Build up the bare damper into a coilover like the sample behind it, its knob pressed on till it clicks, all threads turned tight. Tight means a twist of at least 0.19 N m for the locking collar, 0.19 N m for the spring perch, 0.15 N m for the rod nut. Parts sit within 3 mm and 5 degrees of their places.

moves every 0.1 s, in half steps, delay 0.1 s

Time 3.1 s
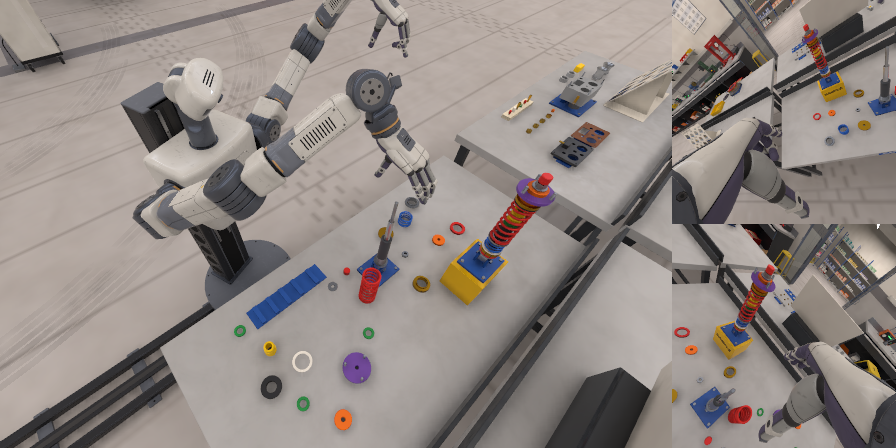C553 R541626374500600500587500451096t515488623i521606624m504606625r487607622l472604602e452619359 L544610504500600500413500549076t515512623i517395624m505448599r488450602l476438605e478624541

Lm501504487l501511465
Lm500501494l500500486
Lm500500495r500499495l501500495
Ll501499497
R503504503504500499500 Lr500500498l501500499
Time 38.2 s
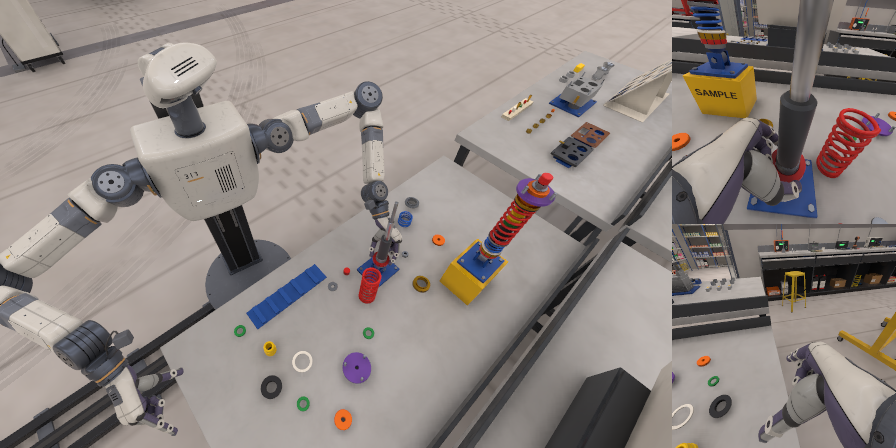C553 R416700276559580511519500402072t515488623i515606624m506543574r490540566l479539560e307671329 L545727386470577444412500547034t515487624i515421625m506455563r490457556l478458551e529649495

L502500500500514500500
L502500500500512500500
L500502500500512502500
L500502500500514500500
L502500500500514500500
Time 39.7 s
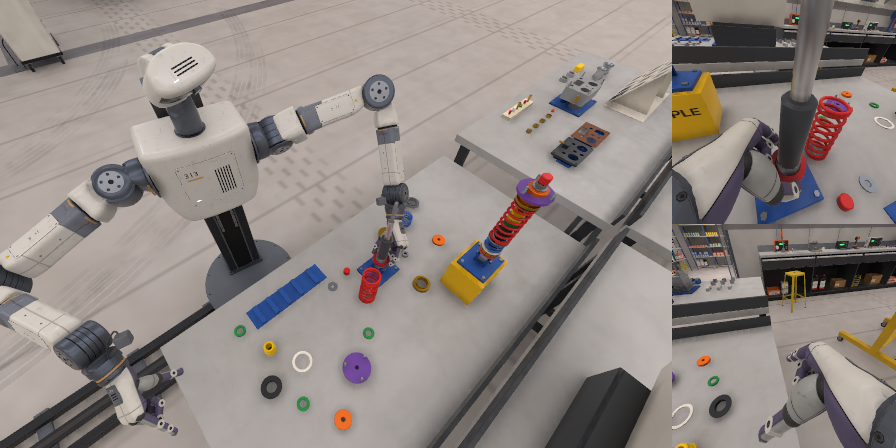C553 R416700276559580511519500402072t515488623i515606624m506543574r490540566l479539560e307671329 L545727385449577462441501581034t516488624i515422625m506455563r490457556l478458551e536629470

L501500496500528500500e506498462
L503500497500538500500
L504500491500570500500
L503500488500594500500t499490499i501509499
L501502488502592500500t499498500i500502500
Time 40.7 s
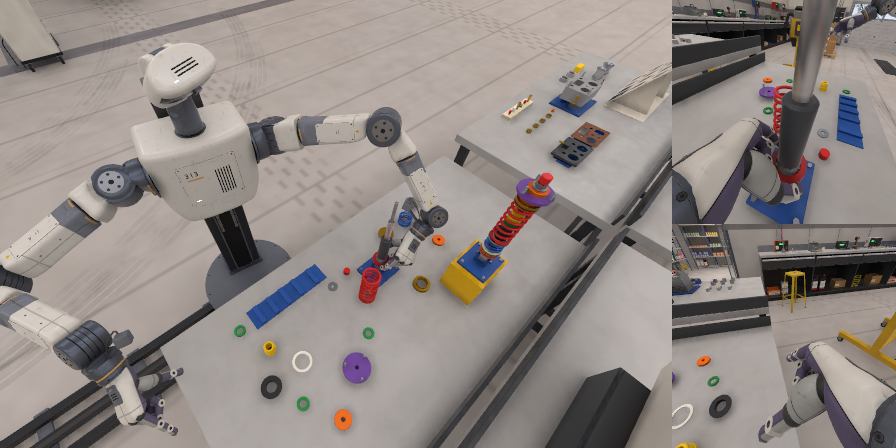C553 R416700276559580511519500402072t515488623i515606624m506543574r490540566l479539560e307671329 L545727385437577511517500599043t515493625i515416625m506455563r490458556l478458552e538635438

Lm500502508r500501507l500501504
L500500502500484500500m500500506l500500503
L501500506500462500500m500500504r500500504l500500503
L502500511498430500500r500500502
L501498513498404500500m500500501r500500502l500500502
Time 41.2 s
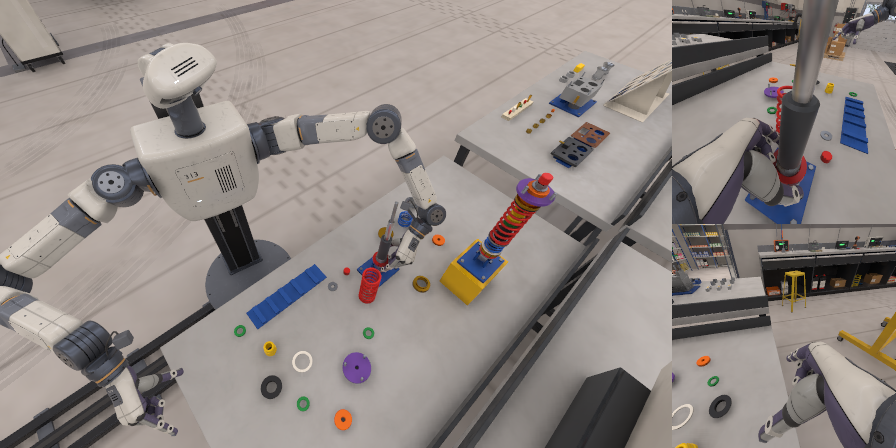C553 R416700275559580511519500402072t515488623i515606624m506543574r490540566l479539560e307671329 L545728385436577504506500600045t515494625i515412625m506457573r490459564l478460557e538633443

L497498512500408500500
L494500509500436500500l501500501e488494594
L497502503500460500500m500500501e491504559
L500504502500470500500l501501501
L499502504500470500500
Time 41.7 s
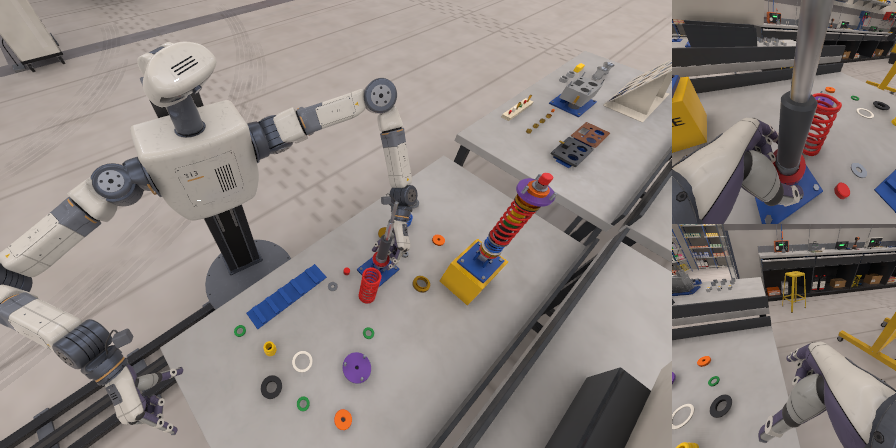C553 R416700276559580511519500402072t515488623i515606624m506543574r490540566l479539560e307671329 L545727385446576465446500584044t515494625i515412625m506457574r490459566l479460559e536631471

L499498506500470500500
L499498506500470498500
L499500504500470498500
L499502504502474500500
L499500504500480502500
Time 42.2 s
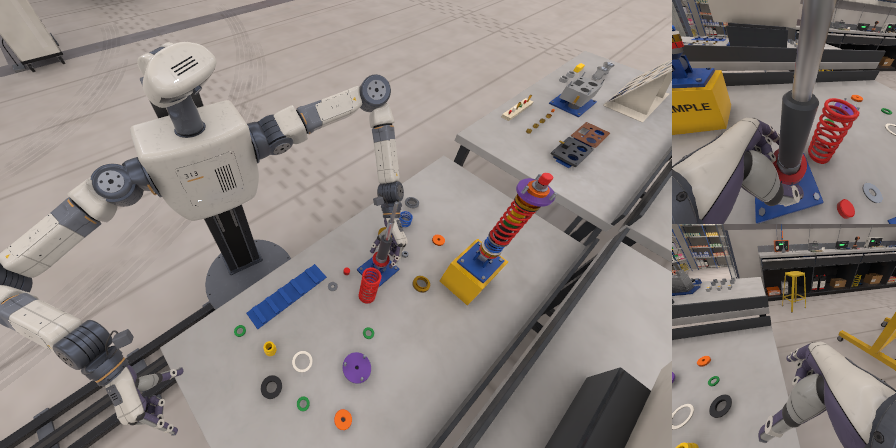C553 R416700276559580511519500402072t515488623i515606624m506543574r490540566l479539560e307671329 L545727386457577452426500567044t515494625i515412625m506457575r490459566l479461560e532641488

L498500500500484500500
L495500497500486500500
L495500497500486500500
L498498498500486500500
L498498500500486500500
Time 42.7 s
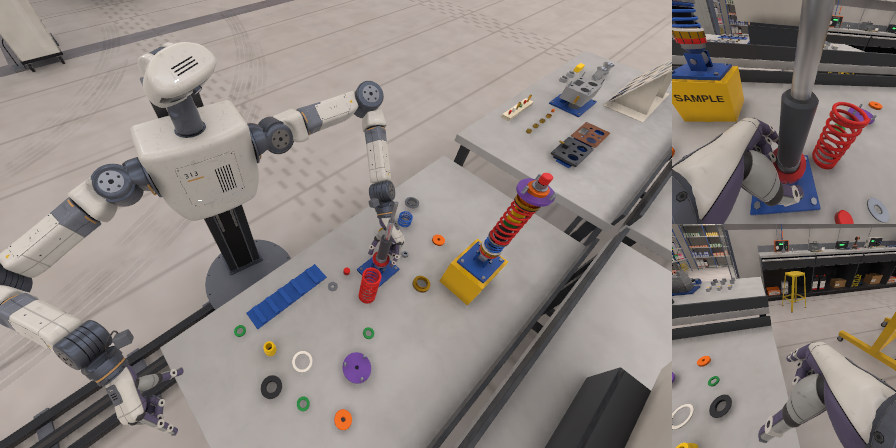C553 R416700276559580511519500402072t515488623i515606624m506543574r490540566l479539560e307671329 L545728386463577447418500557044t515494625i515412625m506457575r490459566l479461560e530649495

L500500500500486500500
L498500502500484500500
L500500500500484500500
L498500502500486500500
L500500500500486500500
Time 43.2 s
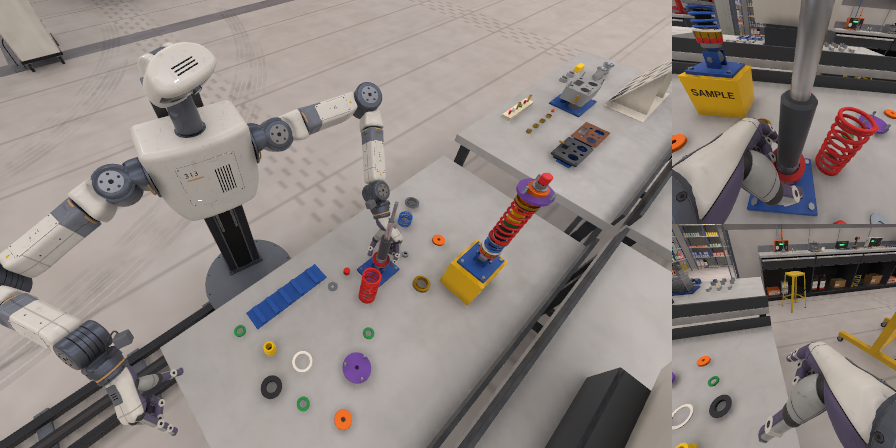C553 R416700276559580511519500402072t515488623i515606624m506543574r490540566l479539560e307671329 L545727386470577443411500546044t515494625i515412625m506457575r490459566l479461560e529651496

L500500502500486500500
L498500500500486500500
L498500502500486500500
L498500500500486500500
L498500502500480500500
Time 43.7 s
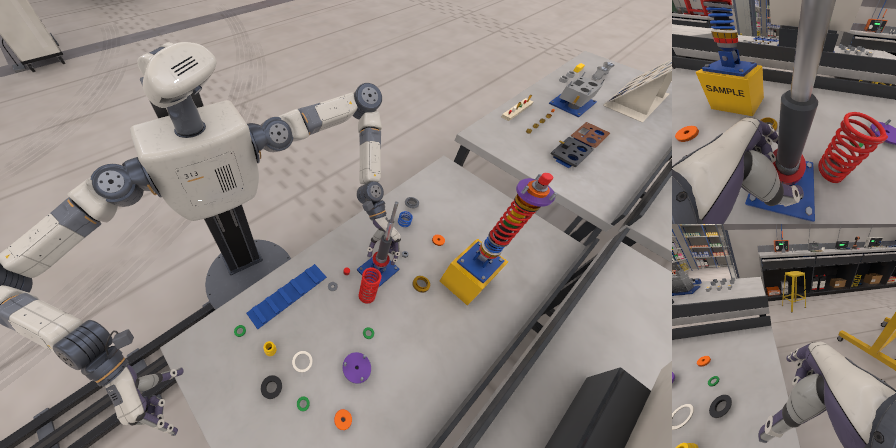C553 R416700276559580511519500402072t515488623i515606624m506543574r490540566l479539560e307671329 L545727386477577440407500536044t515494625i515412625m506457575r490459566l479461560e529651495

L496500501500456500500
L492500500500428500500
L488500499500412500500t500497500i500505500
L488500497500406500500
L488502497500406498500i500505500
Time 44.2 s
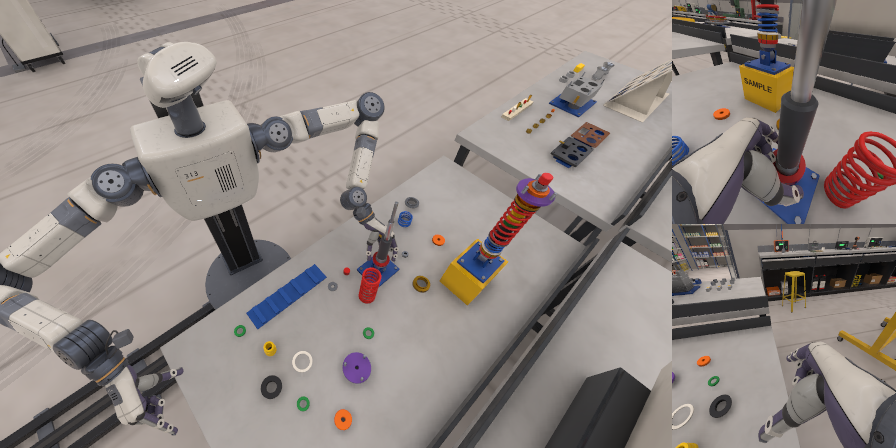C553 R416700276559580511519500402072t515488623i515606624m506543574r490540566l479539560e307671329 L544727386508576436401499487042t515493625i515415625m506457575r490459566l479461560e534664486

L489502495502416498500t500498500i500505500e520600383
L491502496502430500500t500498500i500505500e511574396
L495500497502454500500t500498500i501500500e503546431
L496500499t500498500i500499500
L500500502500512500500t501497500
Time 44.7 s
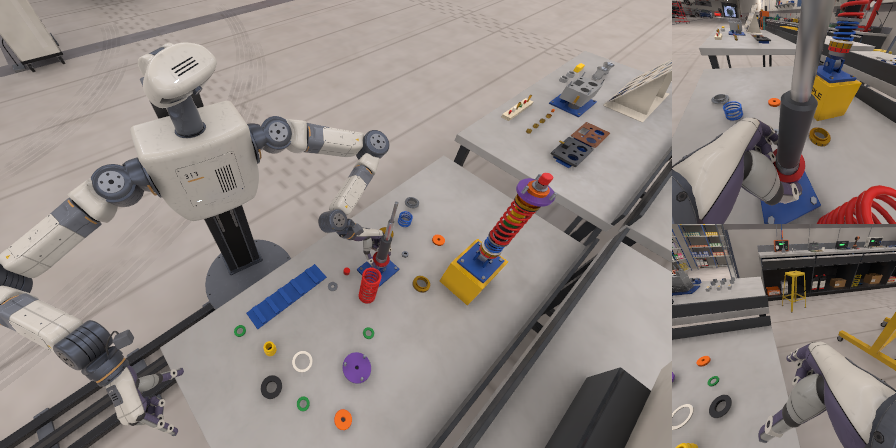C553 R416700275559580511519500402072t515488623i515606624m506543574r490540566l479539560e307671329 L544727385541576450422500437037t514490625i515418625m506457575r490459566l479461560e536679467

L505500503500540500500t501497500
L509502504500566500500t500496500
L509500504500582500500t500497500i501504500m500500499
L509500504500592500500t500492499i501509499m500500497r500500498l500500498
L511500505500596500500t500487498i501514498r500500497
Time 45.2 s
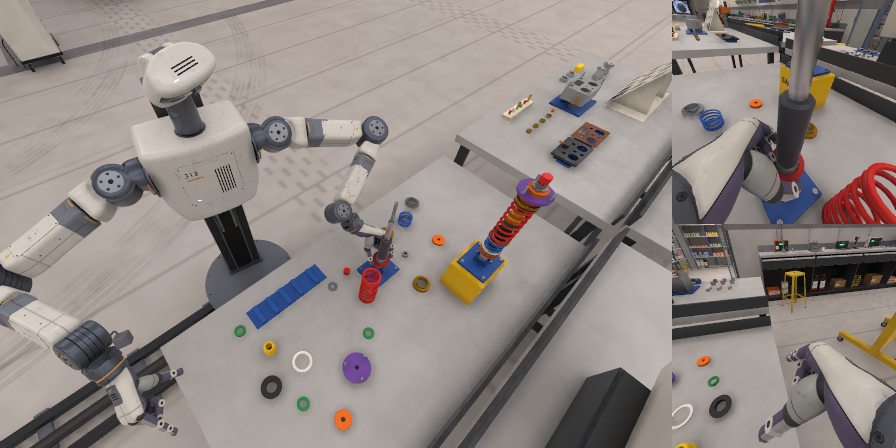C553 R416700276559580511519500402072t515488623i515606624m506543574r490540566l479539560e307671329 L544728385517577438403500474035t516488625i515419625m506457574r490459566l479461560e534663486

L512500503500596500500t500486498i501513499m500500497l501500497
L508498502500578500500t500484498i501515499m500500497r500500497
L506498501500548500500m500500497r500500497l501499497
L504498501500524500500i501515498m500500497r500500497
L503498503500514500500m500500497r500500497l500500498
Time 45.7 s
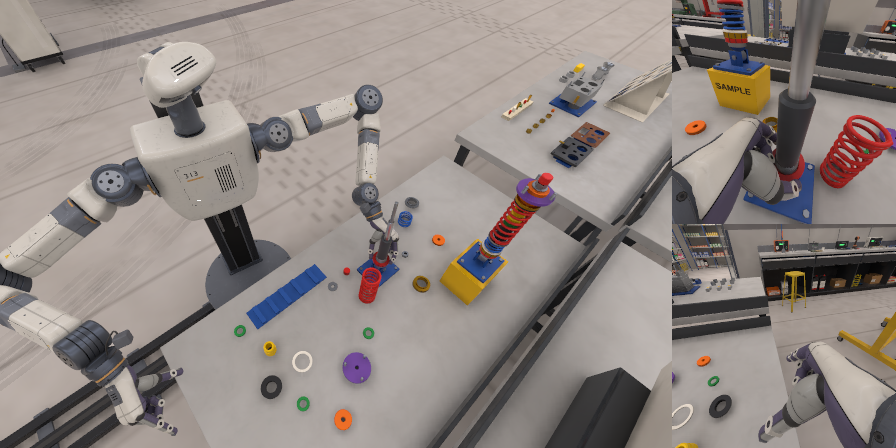C553 R416700276559580511519500402072t515488623i515606624m506543574r490540566l479539560e307671329 L544728385480577439405500532033t516486624i515420626m506457569r490460562l479461556e530652495

L503498503500512500500m500500497r500500497l500500498
L503498503500512500500
L504498501500512500500m500500497r500499498l500499498
L503500503500512500500
L503500503500512500500
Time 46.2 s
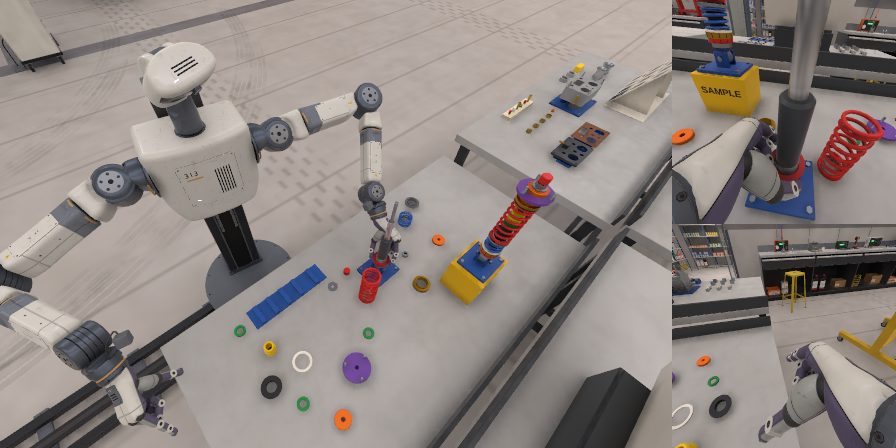C553 R416700275559580511519500402072t515488623i515606624m506543574r490540566l479539560e307671329 L545728385473577442409500542033t516486625i515420626m506457565r490459558l479460553e529651495

L503498503500512500500m500499499r499499499l500499499
L502498500500512500500
L503500503500512500500
L503500503500512500500r500499499
L503498503500512500500
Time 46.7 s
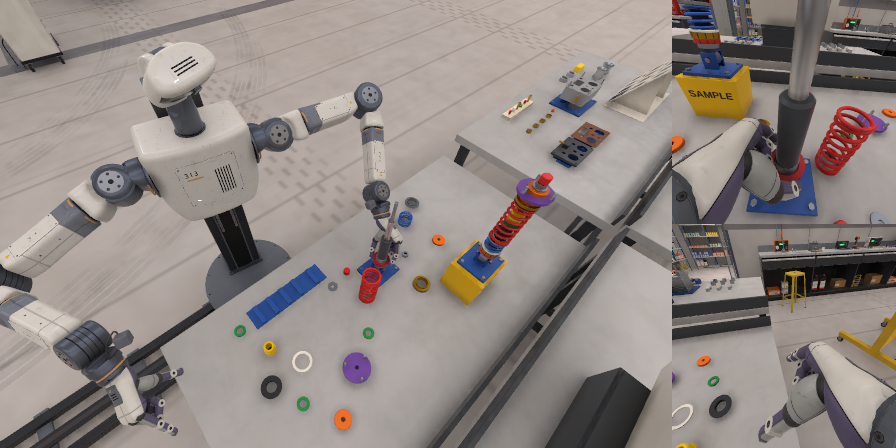C553 R416700276559580511519500402072t515488623i515606624m506543574r490540566l479539560e307671329 L545728385468577445414500551033t516486625i515420625m506456563r490458557l478459551e529650495

L502500502502512500500
L502500502502512500500
L502500500500512500500
L507498506500510500500
L508498510500510500500
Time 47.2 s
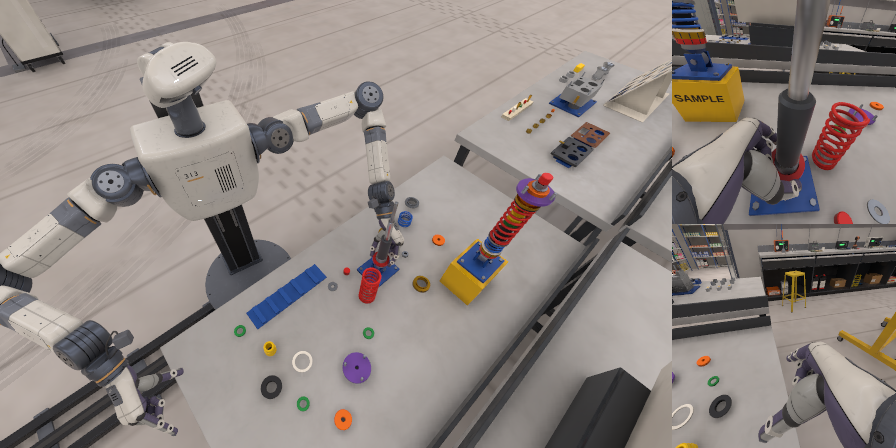C553 R416700276559580511519500402072t515488623i515606624m506543574r490540566l479539560e307671329 L545728385462577449419500559033t516486625i515420625m506456563r490457556l478459551e530649494

L507498506500512500500
L508498502500514500500e515436452
L506496499500520500500e519420424
L507498497500524500500
L505498495500528500500t497485498m500499500
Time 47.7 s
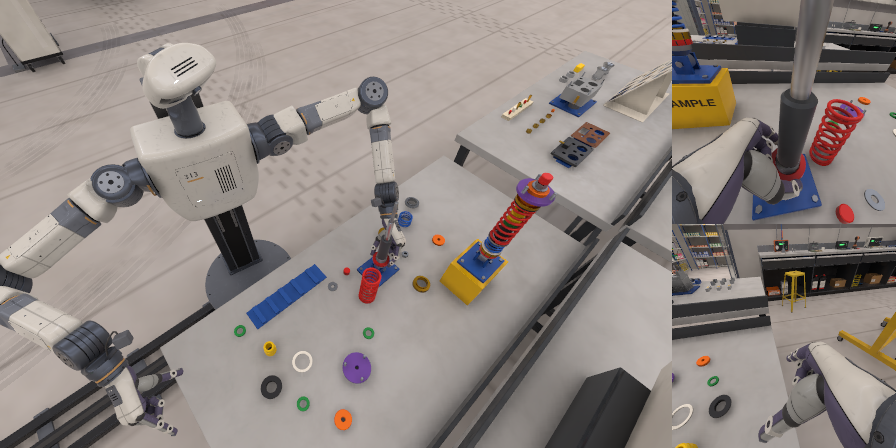C553 R416700276559580511519500402072t515488623i515606624m506543574r490540566l479539560e307672329 L545728386456577454428500569033t517486625i515420625m506456563r490457556l478459551e534635481

L505498497500528500500
L505498497500528500500e509472439
L507498497500528500500
L507498497500528500500e507492459
L505498497500528500500
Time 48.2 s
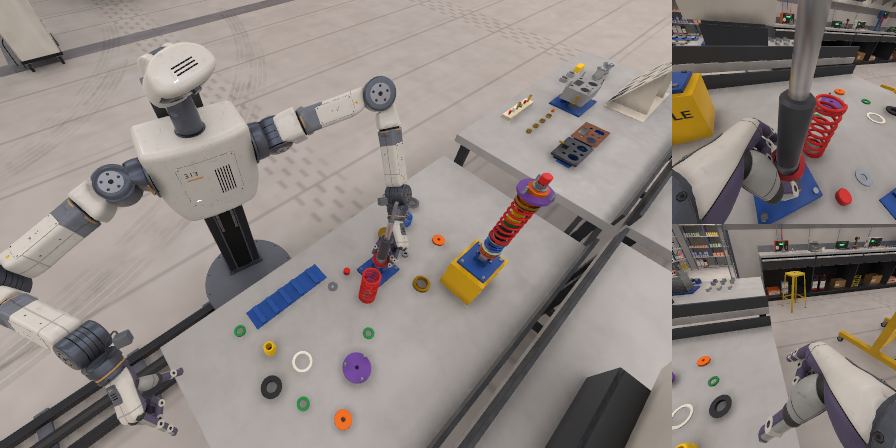C553 R416700276559580511519500402072t515488623i515606624m506543574r490540566l479539560e307671329 L545728385447577464444500583034t515487625i515421625m506455563r490457556l478459551e536629468

L507498495500546500500e510508445
L508498490500580500500
L506500489500596500500t500492499i501507499
L505500489500586500500t499500500i500501500
Lt500502500i500498500
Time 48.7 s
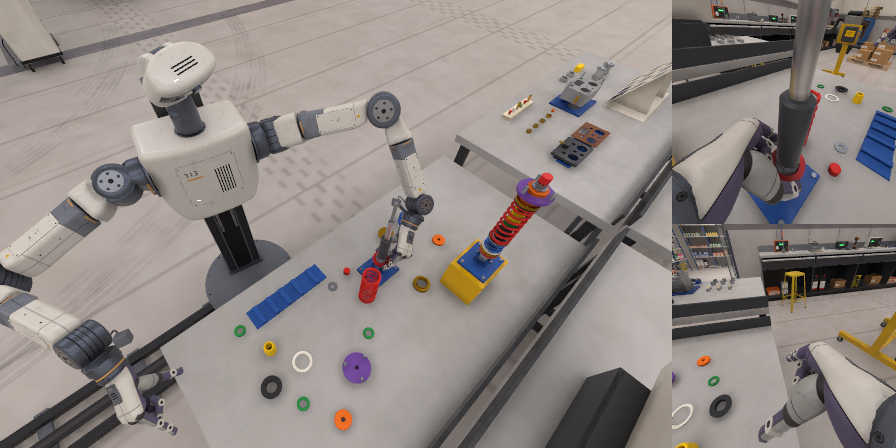C553 R416700276559580511519500402072t515488623i515606624m506543574r490540566l479539560e307671329 L545728385436577493490500599035t516487625i515421625m506455563r490457556l478459551e538632449

L502498500500496500500t499503500i500495500
L503498507500446500500t499506500i500492500m500501503r500501502l500501501
L501498513500410500500m500501506r500503503l501503503
L499498512498408500500t500503500i500497500m500500506r500502506l500502505e486478636
L494500509500432500500m500500506r500501504l500501503e486492599
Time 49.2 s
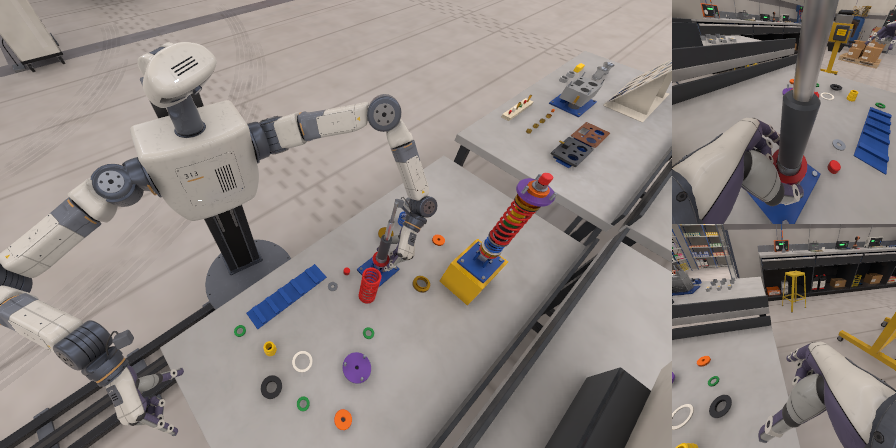C553 R416700276559580511519500402072t515488623i515606624m506543574r490540566l479539560e307671329 L546728385437577486479500598045t515494625i515413625m506456566r490459558l478460552e538631454

L497502505500456500500t500499500m500501505r500500503l500500502e488498565
L500502502502466500500m500501504r500500502l501500502
L499500504500470500500r500500502
L499498504500470500500r500500502l501500502
L499500506500470498500r500500502l500500502
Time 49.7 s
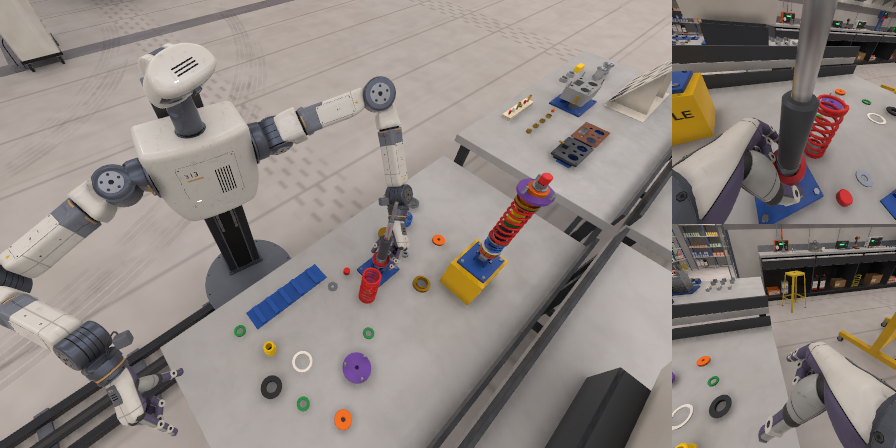C553 R416700275559580511519500402072t515488623i515606624m506543574r490540566l479539560e307671329 L545728385448577461440500580044t515494625i515413625m506456574r490460563l479461557e535631473

L499500504500470498500r500500502
L499500504500474500500
L499500504500478502500
L498500502500484500500
L495500497500486500500
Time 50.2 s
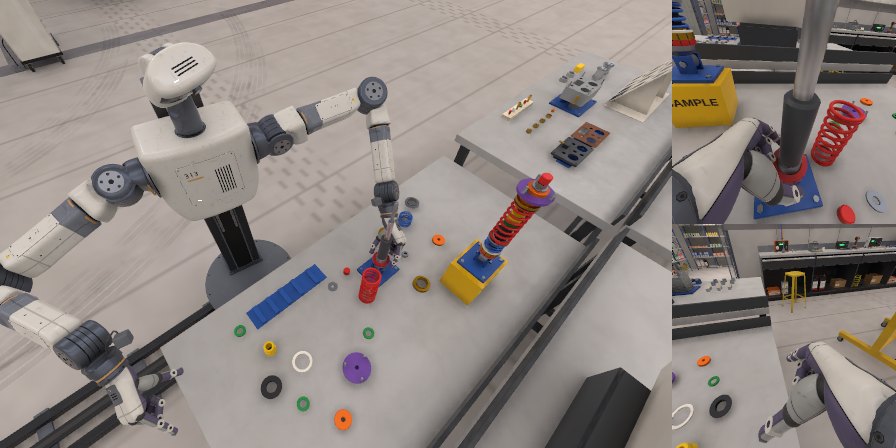C553 R416700276559580511519500402072t515488623i515606624m506543574r490540566l479539560e307671329 L545728386459577450422500563044t515494625i515413625m506456574r490460566l478461559e531646492

L497500497500486500500
L498500498500486500500
L498498500500486500500
L498498500500486500500
L500500502500486500500
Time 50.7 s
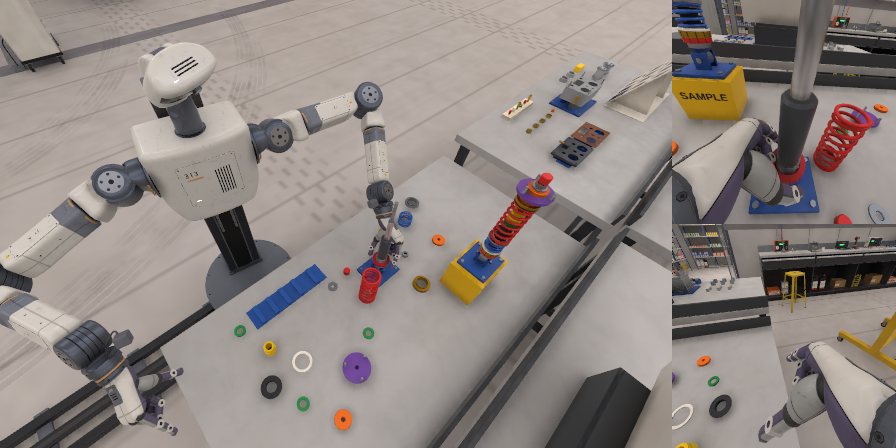C553 R416700276559580511519500402072t515488623i515606624m506543574r490540566l479539560e307671329 L545728386465577446416500555044t515494625i515413625m506456574r490460566l478461559e529650495

L500500502500486500500
L500500502500486500500
L498500500500486498500
L500500500500486498500
L498500500500486500500
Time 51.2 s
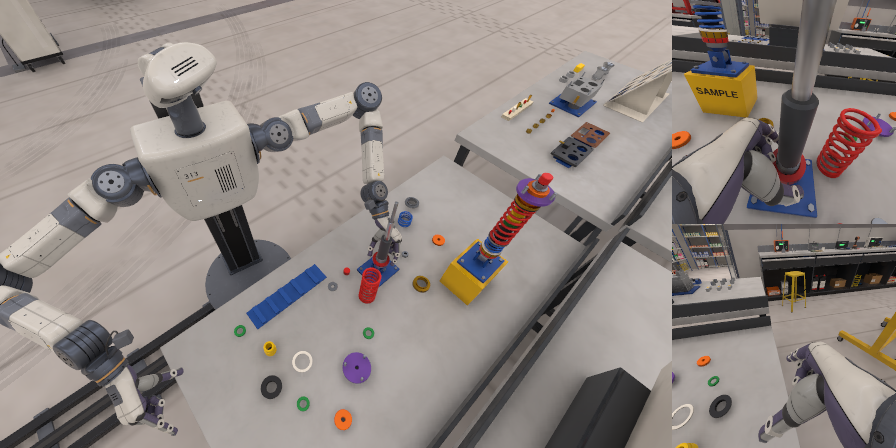C553 R416700276559580511519500402072t515488623i515606624m506543574r490540566l479539560e307671329 L545728386472577443410500544044t515494625i515413625m506456574r490460566l478461559e529651496

L498500502500484500500
L498500500500484500500
L498500500500484500500
L496500501500466500500
L492500500500438500500
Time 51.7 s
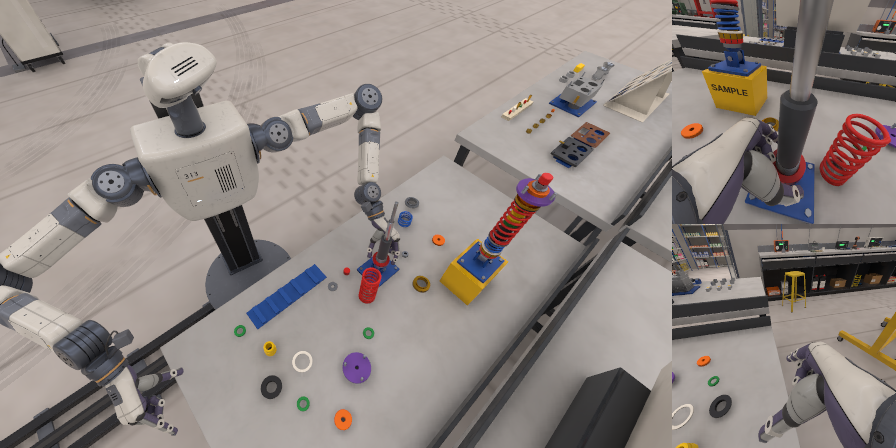C553 R416700276559580511519500402072t515488623i515606624m506543574r490540566l479539560e307671329 L545728386479577439405500532044t515494625i515413625m506456574r490460566l478461559e529652495

L490500500500414500500t500497500i500505500
L488500499500406500500
L488502497500406500500i500505500
L491502496500414500500t500497500i500505500e521598386
L491502496500424500500i500505500
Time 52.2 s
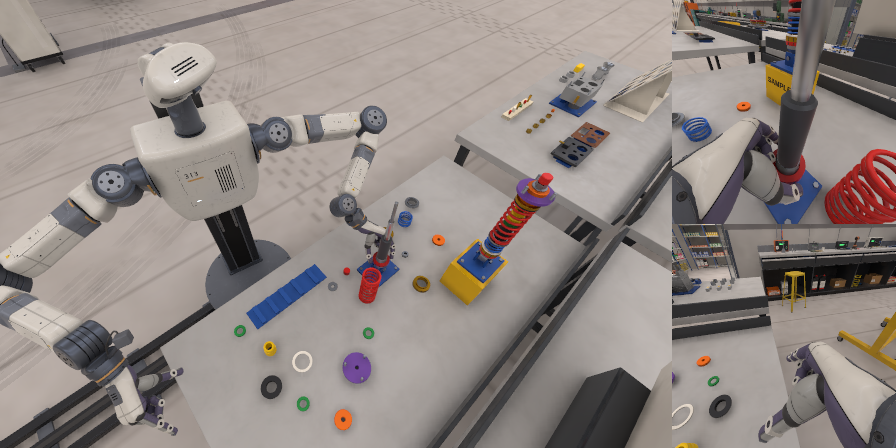C553 R416700276559580511519500402072t515488623i515606624m506543574r490540566l479539560e307671329 L544727386520576439405500469040t515491625i515417625m506456574r490460566l478461559e535668482

L493500496502446500500i500499500
L495500497502472500500t500497500i500498500
L500500500502502500500i500499500
L505500503500532500500t500496500
L507502504500558500500t500496500
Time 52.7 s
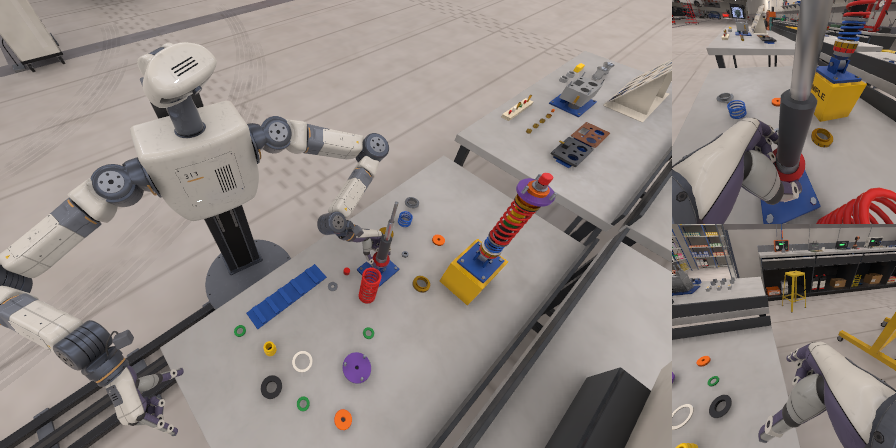C553 R416700275559580511519500402072t515488623i515606624m506543574r490540566l479539560e307671329 L544727385541577450423500437036t515488625i515417625m506456574r490460566l478461559e536679467

L509500504500578500500i500505500
L511500505500590500500t500491499i500510499m500500497r500499498l501499498
L511500505500594500500t500486498i501515499r500500497
L510500502500596500500i502513499m500500497r500500497l501499497
L509498504500584500500t500483497i502514498m500500497r500500497
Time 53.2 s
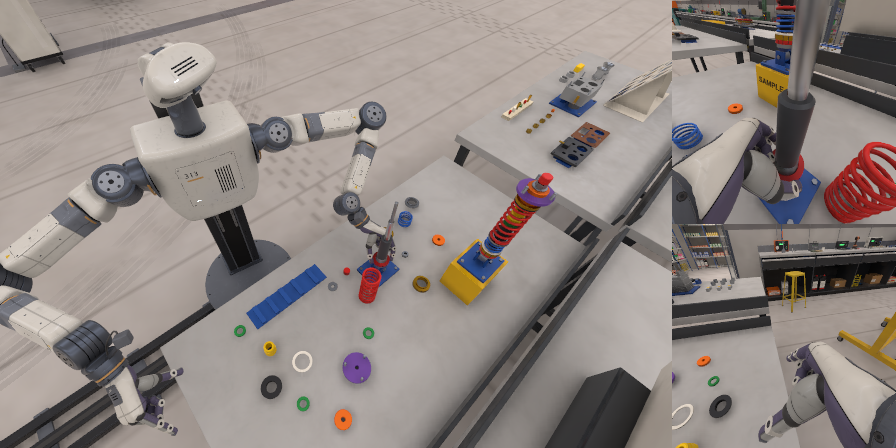C553 R416700276559580511519500402072t515488623i515606624m506543574r490540566l479539560e307671329 L545728385504577436400500493034t516487625i515420625m506456571r490459564l479460558e533660489

L507498504500558500500m500500497r500500497l500500498
L505498503500530500500t499485498m500500497r500500497l500500498
L503498503500516500500m500500497r500500497l500500498
L503498503500512500500
L503498503500512500500m500500497r500499497l500499498
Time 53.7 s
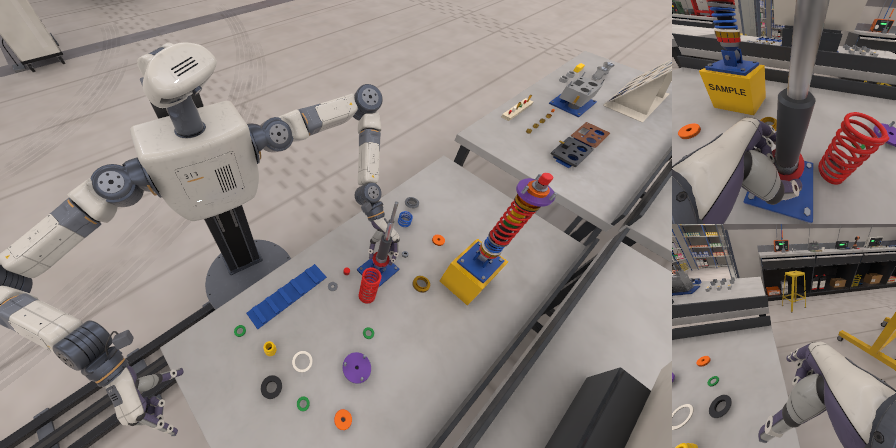C553 R416700275559580511519500402072t515488623i515606624m506543574r490540566l479539560e307671329 L544728385476577440407500537033t516486624i516420625m506456566r490460559l479460554e529652495

L503498503500512500500
L503498503500512500500
L503498503500512500500m500499498r499499499l500499499
L505498503500512500500
L505498503500512500500
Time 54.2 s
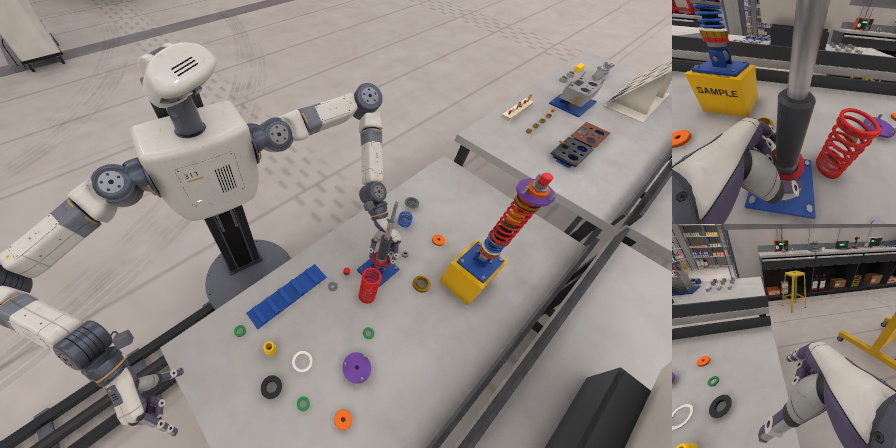C553 R416700275559580511519500402072t515488623i515606624m506543574r490540566l479539560e307671329 L544728385470577443411500546033t516486625i516420625m506456563r490458557l478458552e529651495

L503498503500512500500r500498499
L503498503500512500500
L503498503500512500500
L503500503500512500500
L503500505500512500500
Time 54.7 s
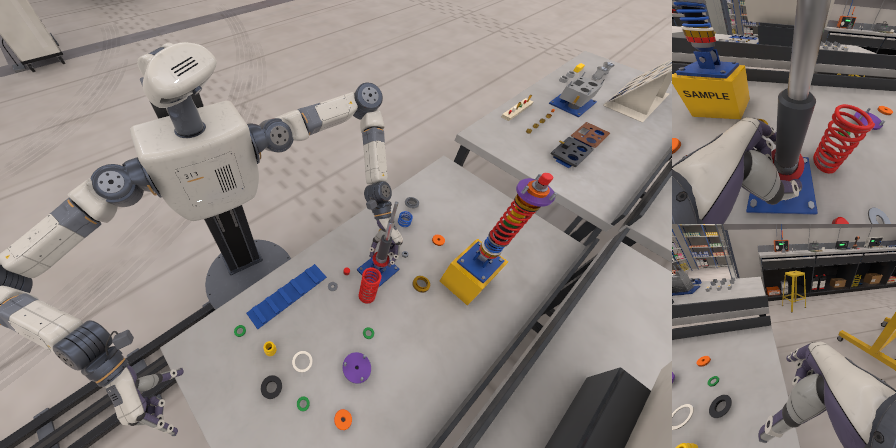C553 R416700275559580511519500402072t515488623i515606624m506543574r490540566l479539560e307671329 L544728385465577446416499554033t516486625i516420625m506455563r490457556l478458551e530650495

L503498503500512500500
L507498506500512500500
L508498510500512498500
L508498508500512498500
L507498504500512498500
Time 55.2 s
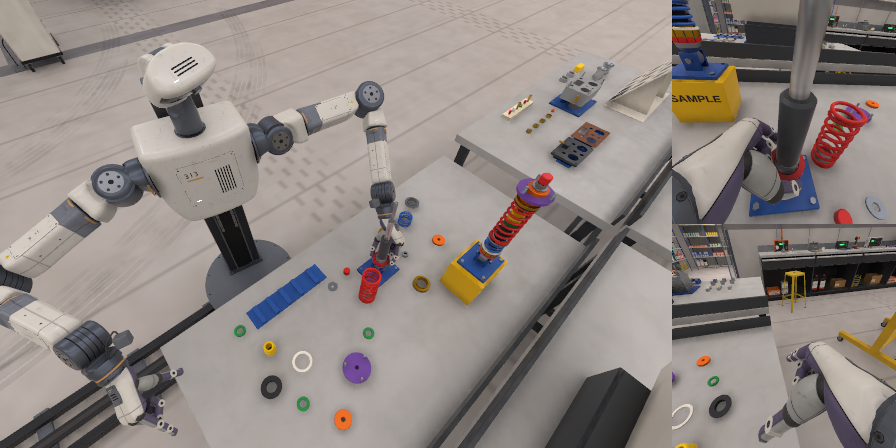C553 R416700275559580511519500402072t515488623i515606624m506543574r490540566l479539560e307671329 L545728385460577450421499562033t517486625i516419625m506455563r490457556l478458551e531647493

L508496500498516498500
L507496497498524500500
L507498497500528500500
L505498495500530500500
L505498497500528500500e508466434
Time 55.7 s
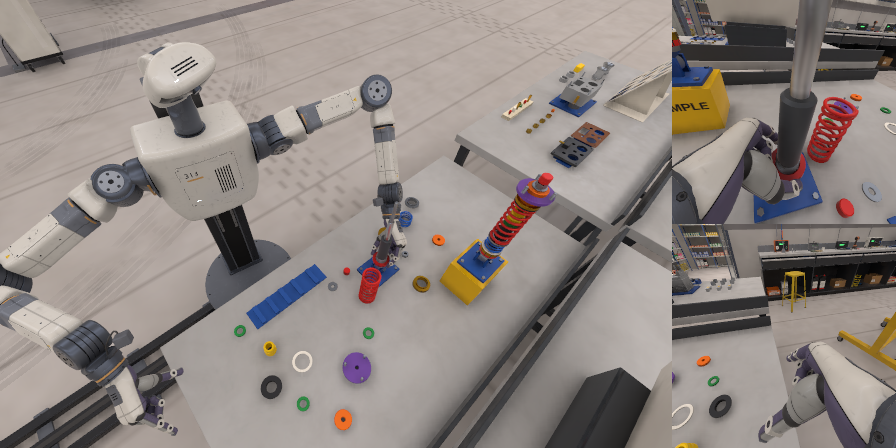C553 R416700276559580511519500402072t515488623i515606624m506543574r490540566l479539560e307671329 L545728385453577456432500573034t517486625i516420625m506455563r490457556l478458551e534633478

L505498497500528500500e507482448
L507498497500528500500
L507498497500528500500e507496461
L507498495500538500500e510508455
L508498492500570500500
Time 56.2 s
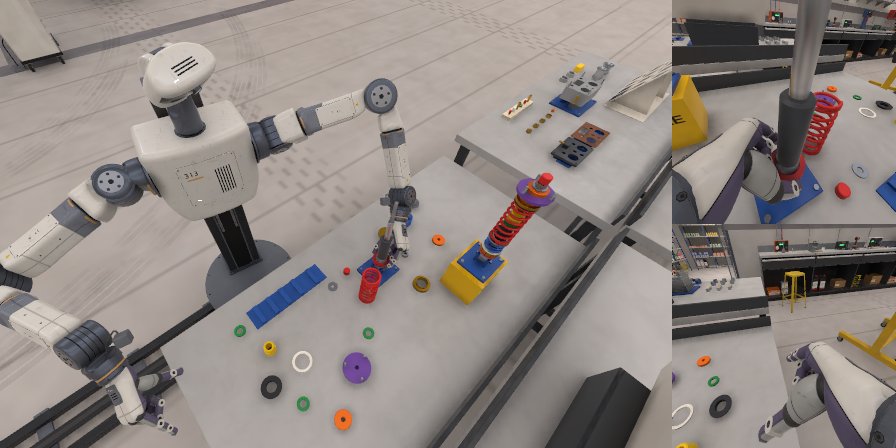C553 R416700276559580511519500402072t515488623i515606624m506543574r490540566l479539560e307671329 L545728385444577468451500587034t516486625i516420625m506455563r490457556l478458551e536629465

L507498487500596500500t499490499i501509499
L505500487500592500500t500498500i500502500
L502498490500570500500t500501500i500498500
L501498496500538500500t500503500i500496500
L500498498t499506500i500493500m500500501r500501501l500500501
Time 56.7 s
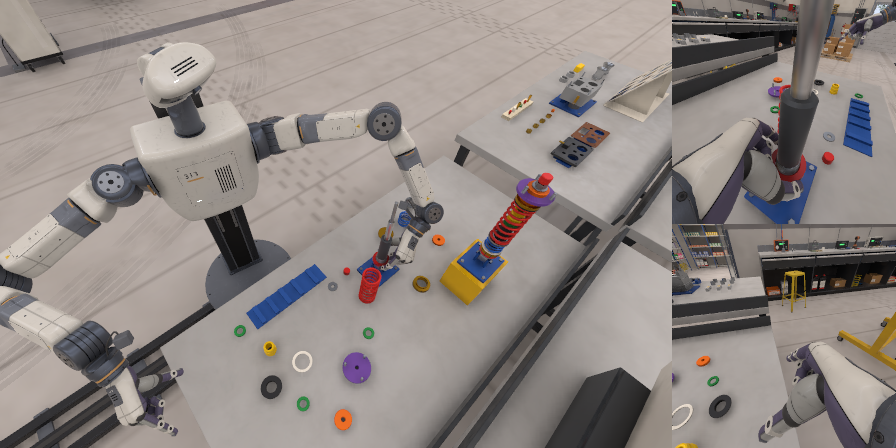C553 R416700275559580511519500402072t515488623i515606624m506543574r490540566l479539560e307671329 L545728385437577509514500599037t517489625i516419625m506455562r490457556l478458551e539635440

Lt498506499m500501506r500502504l501502503
Lt498504499i499497500r500501503l500501503
Lt498501500i499499500m500500506r500502506l501502505
L502500502500484500500t499499500m500500506r500501504l500500503
L501500504500462500500m500500505r500500504l500500503
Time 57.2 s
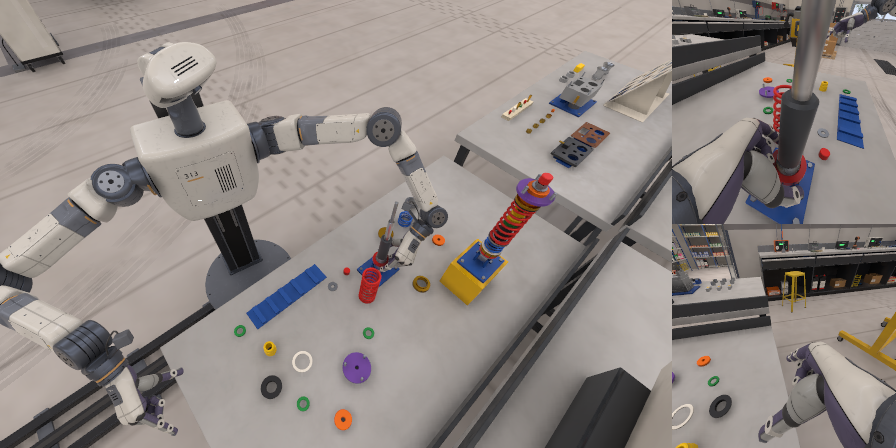C553 R416700276559580511519500402072t515488623i515606624m506543574r490540566l479539560e307671329 L545728385437577511516500599045t515495624i515413625m506456569r490459560l478460555e539636439

L502498511500430500500r500500502l500500502
L501498513498406500500r500500502
L497498514498410500500m500500501r500500502e485480632
L494500509500436500500r500500502l501500501e486494591
L497502503502458500500e489500561
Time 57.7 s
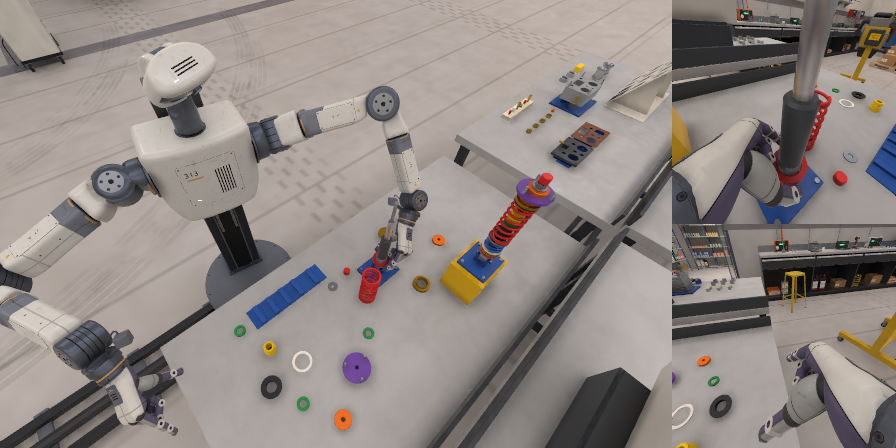C553 R416700276559580511519500402072t515488623i515606624m506543574r490540566l479539560e307671329 L545728385441577475461501592044t515494624i515413625m506456574r490459565l478460558e537630463

L500502502500468500500l500501501
L499502504500470500500
L499500506500470500500
L499498504500470500500
L499500504500470500500l501500500
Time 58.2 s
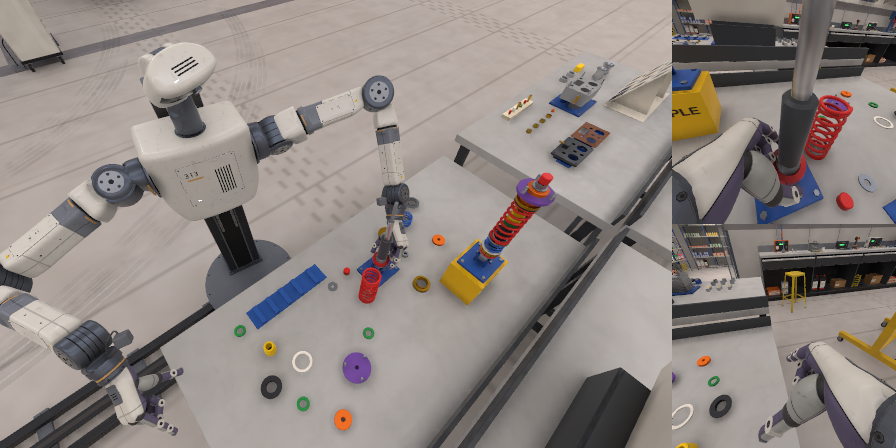C553 R416700276559580511519500402072t515488623i515606624m506543574r490540566l479539560e307671329 L545728386452577457433500575044t515494624i515413625m506456574r490459566l478461560e534635481

L499500504500474500500
L499500506500480500500
L496500499500484500500
L497500497500486500500
L495500495500486500500
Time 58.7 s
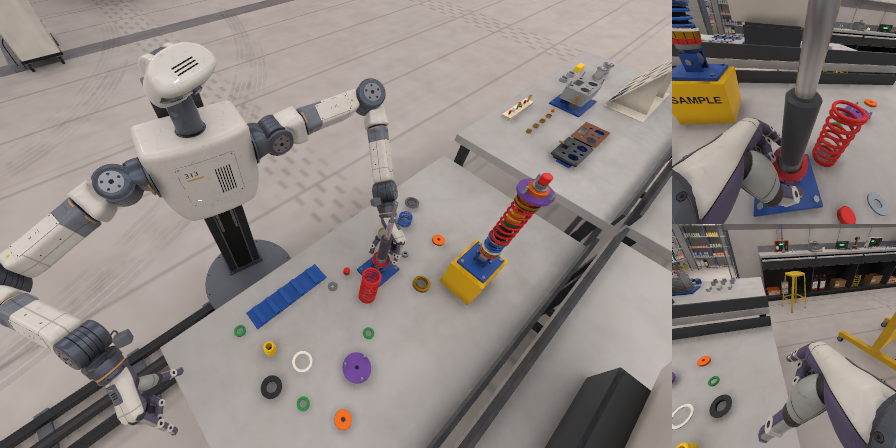C553 R416700276559580511519500402072t515488623i515606624m506543574r490540566l479539560e307671329 L545728386461577449421499561044t515494624i515413625m506456574r490459566l479461560e530648494

L498498498500486498500
L498498500500486498500
L500500502500486500500
L498500502500486500500
L500500500500486500500
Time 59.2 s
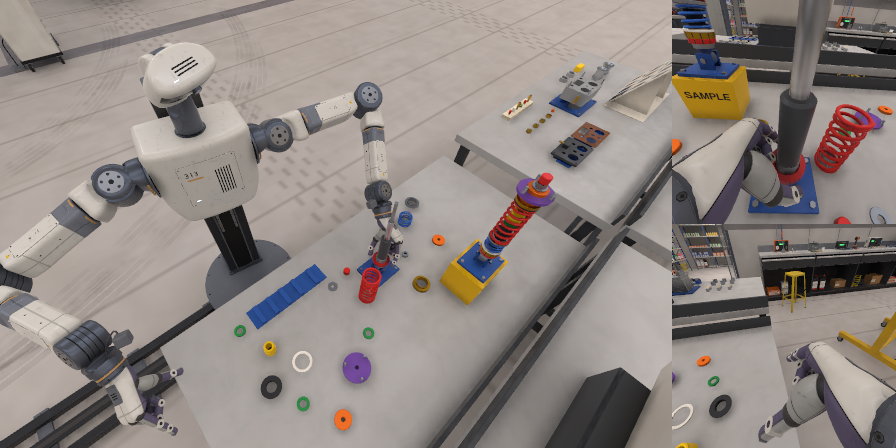C553 R416700276559580511519500402072t515488623i515606624m506543574r490540566l479539560e307671329 L545728386467577445415500552044t515494624i515413625m506456574r490459566l479461560e529650495

L498500500500486500500
L500500500500486500500
L498500502500486500500
L498498502500486500500
L498500502500486500500
